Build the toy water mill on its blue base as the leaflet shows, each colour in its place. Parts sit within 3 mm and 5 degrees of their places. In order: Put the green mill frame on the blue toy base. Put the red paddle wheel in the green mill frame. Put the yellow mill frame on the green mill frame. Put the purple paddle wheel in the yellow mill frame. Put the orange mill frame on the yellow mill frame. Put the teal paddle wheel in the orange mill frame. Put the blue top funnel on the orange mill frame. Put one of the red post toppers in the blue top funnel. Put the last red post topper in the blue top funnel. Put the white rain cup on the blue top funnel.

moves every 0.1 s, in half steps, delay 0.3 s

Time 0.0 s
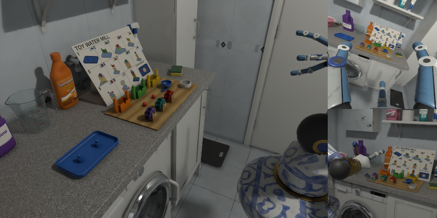C533 R616571444408511537538521590142t500418647i571541647m429541647e638522362

hold
B503502500
B512509500
B522517500
B532523500
B539528500
B544532500
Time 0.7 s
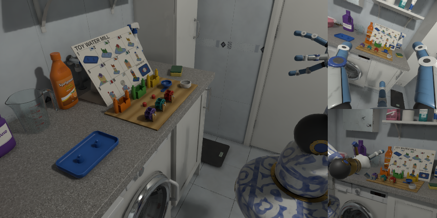C533 R612571443408511537538521590142t500418647i571541647m429541647e635522361

B545533500
B543532500
B539529500
B531523500
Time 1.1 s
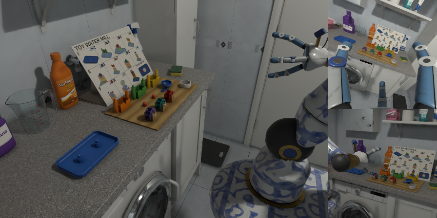C533 R589571439408511537538521590142t500418647i571541647m429541647e615522357

B521515500
B510507500
hold
hold
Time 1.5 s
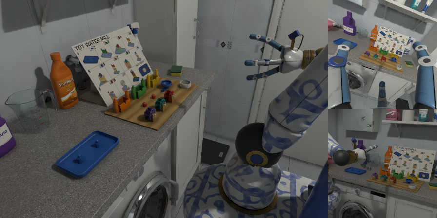C533 R570571435408511537538521590142t500418647i571541647m429541647e595522353

hold
hold
R500496500
R500486500e500486500
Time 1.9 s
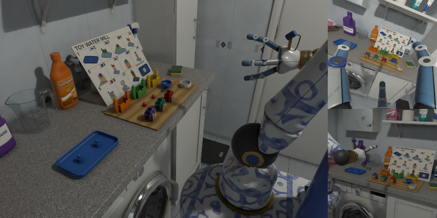C533 R569571435408511537538521590142t500418647i571541647m429541647e591522352

R500470500e500468500
R500458500e500458500
R500454500e498456499
R500458500e500458500
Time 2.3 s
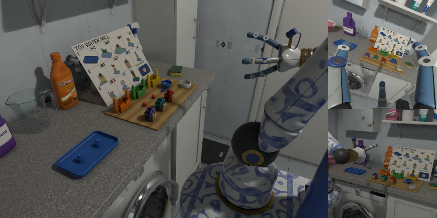C533 R569569435408511537538521590142t500418647i571541647m429541647e591520352

R500472500e506468499
R500488500
hold
hold
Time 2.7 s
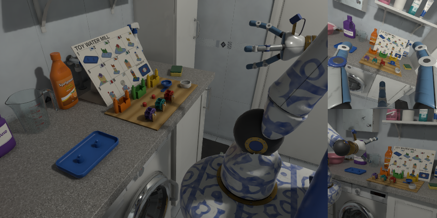C533 R569559435408511537539521590142t500418647i571541647m429541647e591511352

hold
hold
R499500502
R498500506501502496500
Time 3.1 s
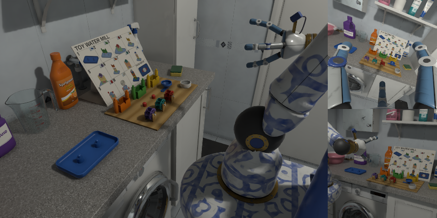C533 R569559435408511537538521590142t500418647i571541647m429541647e592509352

R495502514500504490500e487492500
R493502522498506483500e482490501
R493504532497508478500e472488504
R490504543498510473500e465486506
R489506552498514469500e456484509
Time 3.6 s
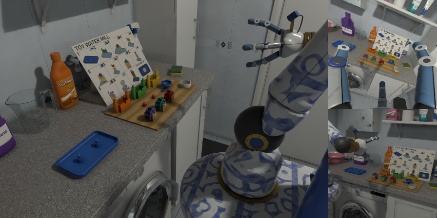C533 R569559437409516539541519589142t500418647i571541647m429541647e590508352

R489508562499516462500e448482513
R489508572500518457500e440480517
R489508582502522454500e434482525
R488510589502524454500e429484532
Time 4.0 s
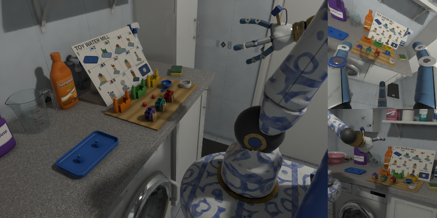C533 R567561447419536545552510585142t500418647i571541647m429541647e583506354

R487512598503524452500e428490539
R482516607509524452500e434494545
R477520613512524454500e437500550
R469526617514524455500e441506558
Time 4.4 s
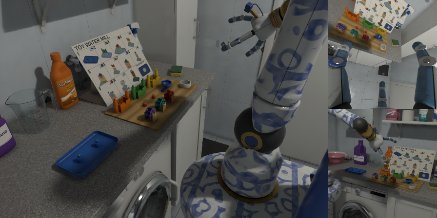C533 R565564466444561556564489576142t500418647i571541647m429541647e569502360

R458534619516522459500e446512565
R451542616518520466500e450520573
R441552611522518471500e457526578
R433562602524516478500e467532580
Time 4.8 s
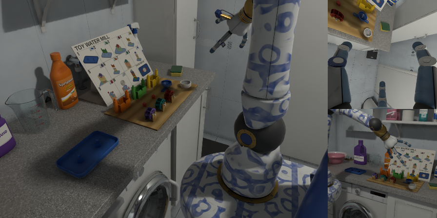C533 R560570491477570568567461563142t500418647i571541647m429541647e553502373

R427570593522514487500e476540585
R426576582524514495500e489546587
R426574569525514504500e503548585
R428572559524516511500e515552584
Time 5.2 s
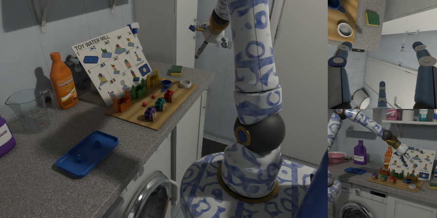C533 R548583516499562578564440548142t500418647i571541647m429541647e543508390

R438562546524518518500e524556578
R448554536525520524500e531558571
R461542526524522528500e538560566
R476530519523526530500e543558560
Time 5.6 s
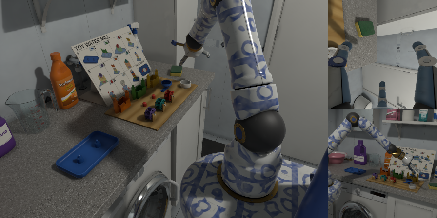C533 R532599530507548587572437530142t500418647i571541647m429541647e542519409

R490518513522528531500e544556551
R503510510520530533500e545556544
R515502506519532532500e544552535
R526496502516532529500e541546528
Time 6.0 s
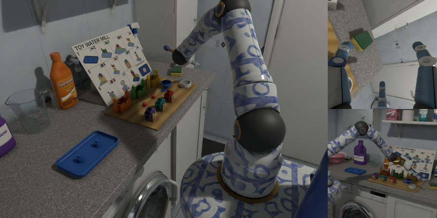C533 R525606536515536592587451505142t500418647i571541647m429541647e549531424

R534492498512532527500e542542521
R538492496512530524500e537538518
R535492496510526520500e532532514
R534494495507522518500e527526510
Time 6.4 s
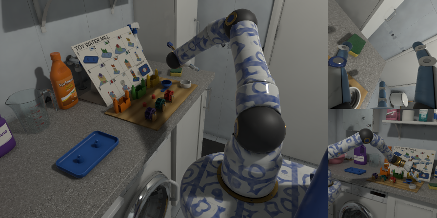C533 R529605537530530591594474477142t500418647i571541647m429541647e558542432

R529494494506520515500e520522507
R521496496506514509500e514516505
R512498497502508504500e508510503
R506498499
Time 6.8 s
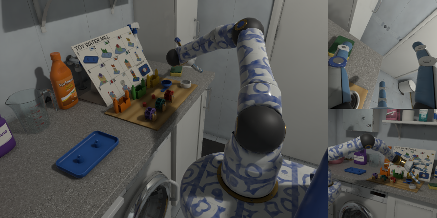C533 R538603536543530585590491458142t500418647i571541647m429541647e566549435

hold
hold
R492500494496498505500t500502500i499499500m501499500
R480500487494496511500t500505500i496498500m504498500
R465498476490494520500t500505500i496498500m504498500
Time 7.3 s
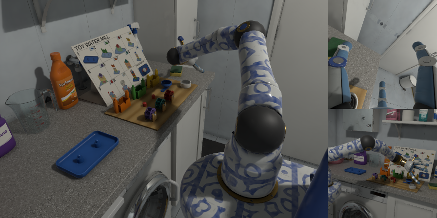C533 R540603535546530583588494453142t500418647i571541647m429541647e568552435

R456498469485490526500t500503501i496498501m504498501
R448500466481488528500t500513503i483490504m517490504
R446498465480488530500t500501501i497498501m503498501
R446498465480488533500t500510502i486492503m514492503e527494490
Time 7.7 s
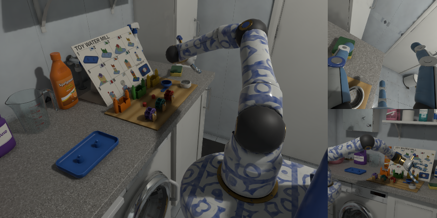C533 R536603533541538583590500456140t500423647i567539647m433539647e569550434

R446500465480488533500t500494498i508505497m492505497e529502494
R446502465480488533500
R445502464479488532500
R446500465479488532500
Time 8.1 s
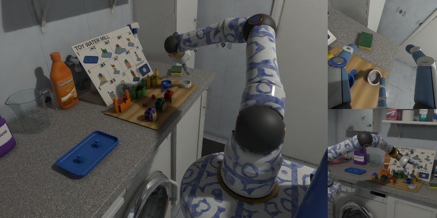C533 R523603524523556579592515463121t500429649i558534650m442534650e574546431

R446500465480486533500
R448502466482486531500e526522502
R446502465482488531500e521528506
R445502466480488533500e520530507
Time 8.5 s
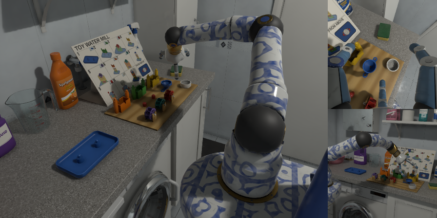C533 R511604516501570571589531468135t500424647i565538647m435538647e578547430

R445502466480488533500e518534509
R446504465480488533500
R446504465480486533500
R446504465482486531500
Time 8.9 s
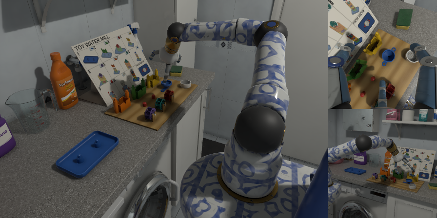C533 R498604508477577560583548470136t500424647i566538647m434538647e583552431

R448504469482488531500
R454504471482490527500
R464502478487492520500
R475502484491494516500
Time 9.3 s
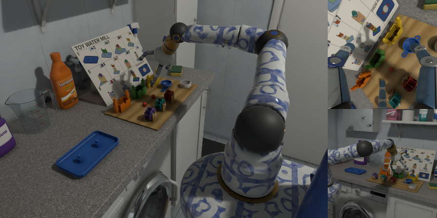C533 R486604500454576545572562470136t500424647i566538647m434538647e586560433

R484502491494496511500
R494500495
hold
hold
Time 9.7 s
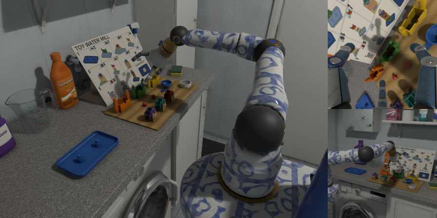C533 R477604494439572535564570467136t500424647i566538647m434538647e586567435

hold
hold
R495510504
R488524509
R480542517500498500500e476528515
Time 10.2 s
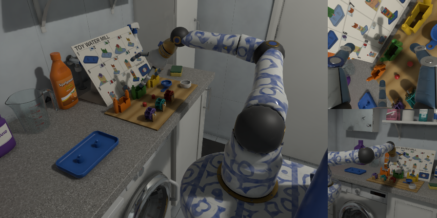C533 R476604494437571533562571467136t500424647i566538647m434538647e586568435

R470558523e470538517
R465560524e461534518
R464552521e460532517
R470538517
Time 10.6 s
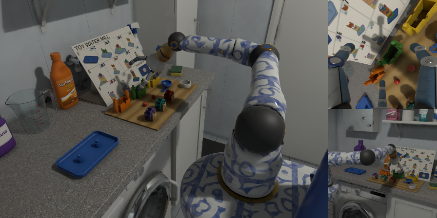C533 R473612497437571532563571467136t500424647i566538647m434538647e584571437

R476528512
R483520510
R488512506
hold
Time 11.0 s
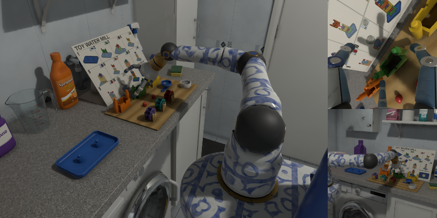C533 R466622501437571532563571467136t500424647i566538647m434538647e575578440

R500500500
R500500500
hold
hold
hold
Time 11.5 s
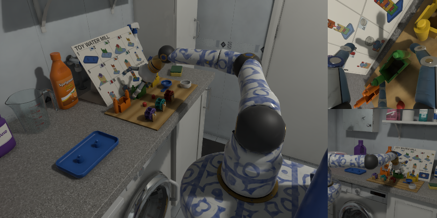C533 R463624502437570533562571467136t500424647i566538647m434538647e573580441

Ri489494502m511494502
hold
Ri490494501m510494501
Ri493495500m507495500
Ri492495500m508495500
Ri490496500m510496500
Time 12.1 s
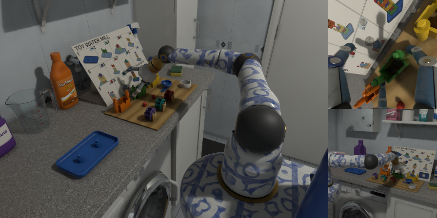C533 R463624502437570533562571467124t500424647i558534648m442534648e573580441

hold
Ri491499500m509499500
hold
hold
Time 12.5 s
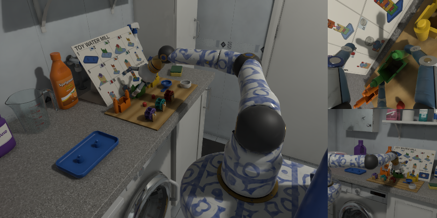C533 R463624502437570533562571467121t500424647i557530647m443530647e573580441

hold
R504484498
R509468492
R522456467
R534450441
R525456416e551460478
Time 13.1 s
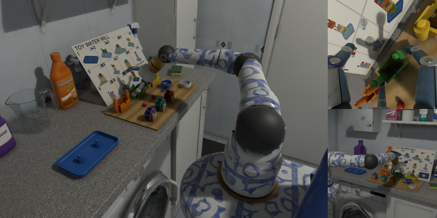C533 R464623502437570533562571467121t500424647i557530647m443530647e573579441

R503470402e534462481
R487480398e518466486
R482486394e506466489
R477492395e495470494
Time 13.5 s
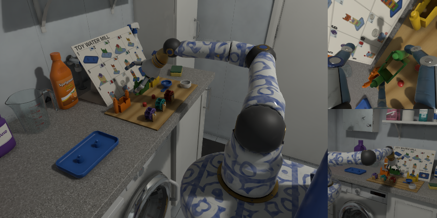C533 R469613490437570534562571468121t500424647i557530647m443530647e583571437

R471496396e483476500
R468496396e473478502
R468498396e464480505
R465500396e454480508
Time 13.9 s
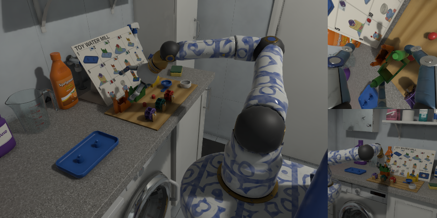C533 R465610467437570534562571468121t500424647i557530647m443530647e585563435

R464500398e446480509
R465500396e437482508
R467498398e429480504
R467498398e419480501
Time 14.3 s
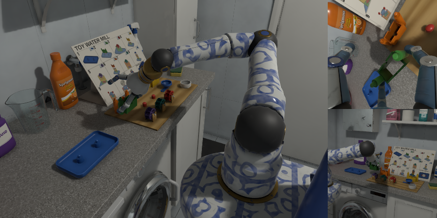C533 R458610444437570533562571468121t500424647i557530647m443530647e577559436

R467500398e411480498
R467500398e406480492
R469498402e402480484
R473500417e414484481
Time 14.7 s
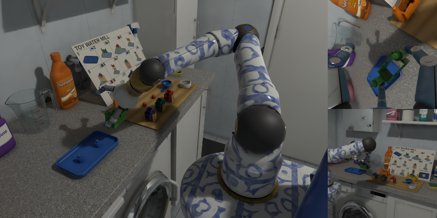C533 R451610421437570533562571467121t500424647i557530647m443530647e561554437

R478500433500498497500e428486479
R485500454e451492486
R492498471
R497498488
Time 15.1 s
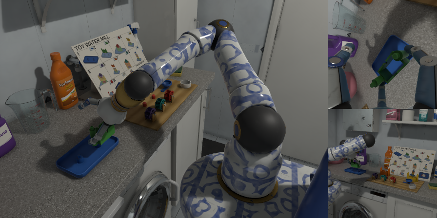C533 R444610400437570533562571467121t500424647i557530647m443530647e541550434

hold
hold
hold
hold
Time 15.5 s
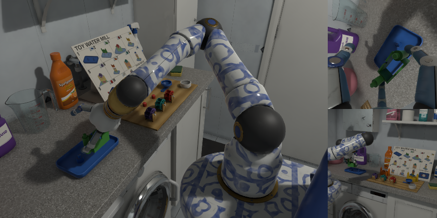C533 R442610393438571532563570468121t500424647i557530647m443530647e533548432

R487504508
R471508518498502499500
R458516526496502495500
R453524530496500492500
R462528524498500496500e478526503
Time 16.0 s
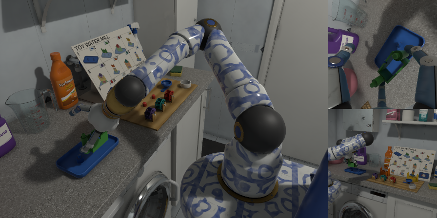C533 R440611394438571532563570467121t500424647i557530647m443530647e533549432

R476530512498500499500e482528504
R491528506
R499524502
R500518500
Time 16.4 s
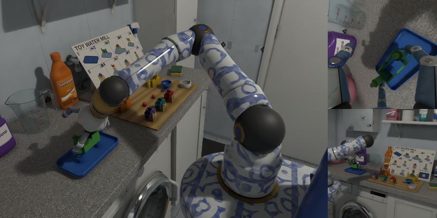C533 R431616399441575531566566465121t500424647i557530647m443530647e528553432

R500516500
hold
hold
R500500500
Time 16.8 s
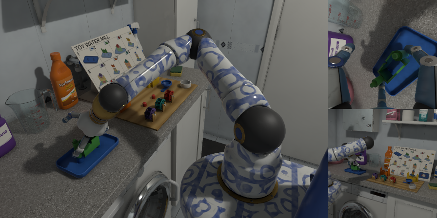C533 R430621400441575531566566465121t500424647i557530647m443530647e526556432

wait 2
Ri505503501m495503501
Ri504502501m496502501
Ri504502501m496502501
Ri506504500m494504500
Ri506505499m494505499
Ri506505499m494505499
Ri503503499m497504499
hold
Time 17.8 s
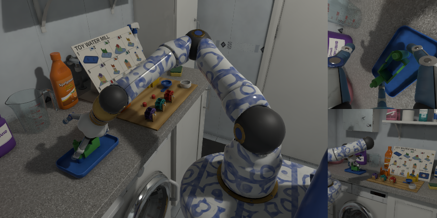C533 R430622400441575531566566465130t500424647i562534648m437533648e526557433

Ri500501500
Ri500501500
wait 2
R511488496t500502500i498499500m502499500
R524474491t500508500i493496500m507496500
R549468494498502493500t500511500i490494500m510494500e538476506
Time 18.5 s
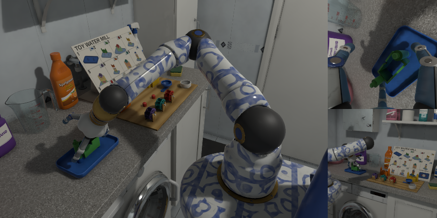C533 R430622400441575531566566465140t500424647i568539647m432539647e526557433

R574468505492502487500i491495500m510494500e563474510
R581474536490500483500t500506500i491495500m509495500e589482515
R578482563490500483500t500504500i491495500m510495500e605494517
R573488580490500483500t500504500i491495500m510494500e605506514
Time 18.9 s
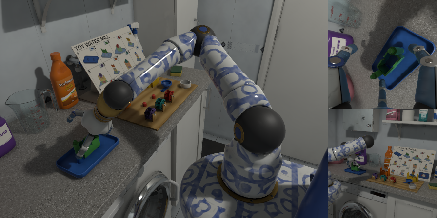C533 R436618399443576531567565464124t500431647i561535647m439535647e530553433

R568492586490500480500t500506500i491495500m510494500e591512509
R562494587489500482500t500507500i490494500m510494500e582514504
R561496591490500483500t500508500i490494500m510494500e573516500
R561494591492500481500t500508500i490494500m510494500e561516498
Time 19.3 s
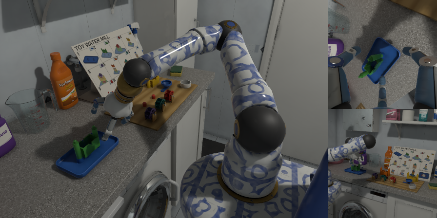C533 R454614410452584525574554460102t500438647i550529647m451529647e552552436

R560494590492500481500t500508500i490494500m509495500e550514497
R560496590490500483500t500508500i495497500m505497500e538512496
R560498590490502483500t500511500i495497500m504498500e530512497
R560496590492502481500t500512500e520506497
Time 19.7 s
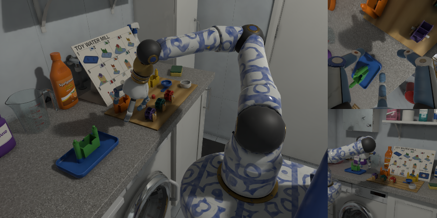C533 R468612430464592518581540457078t500447647i539522647m462522647e569555437

R560494590493500482500t500508498i488493497m512493497e511504498
R558494589493500482500t500502500i499499500m501500500e504506501
R560496590493500482500t500501500m498501500
R558496589494502481500
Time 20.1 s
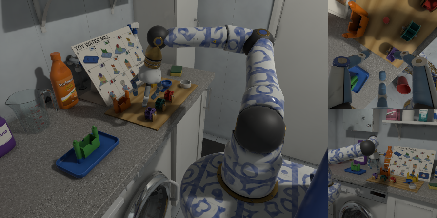C533 R482612450477597511585526454060t500460647i532519647m468518647e576558436

R556496585494502481500
R548496573495500484500i501501500
R540496560497500488500
R526496539499500492500e484504505
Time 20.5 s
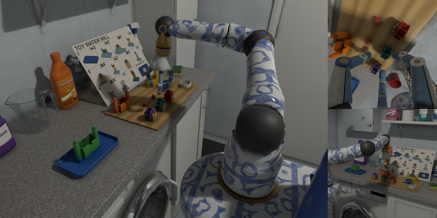C533 R496611470489599504588511453055t500463647i530517647m470518646e576559436

R515498524500500493500e486506505
R506500512
hold
hold
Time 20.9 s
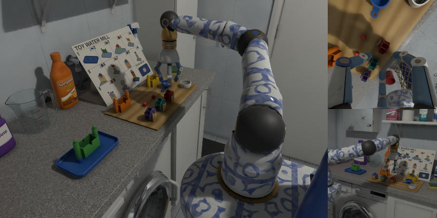C533 R505610483498600500588502453056t500464647i531518647m469518647e572559437

hold
hold
hold
R503510500
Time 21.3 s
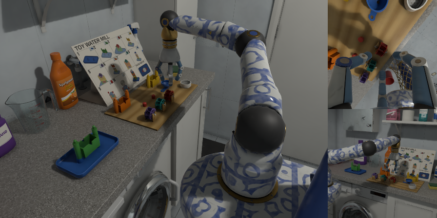C533 R506610484500600500588500453056t500464647i531518647m469518647e570560438

R505522496
R508534496
R507544498
R506544499
